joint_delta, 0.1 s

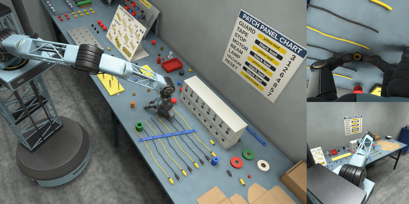R joints -13 78 36 58 -44 55 -126, 816 420 3, 0 0 -100, -100 7 0, 25, tips 0 -26 158, 30 125 157, 0 23 160, -30 125 157. Torso joints 672. Base. Camera 1233 -432 1228, -33 56 -76, 83 56 6

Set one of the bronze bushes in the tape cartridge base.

R500498500502500500501498t500503500i500500500m500498500r500500500
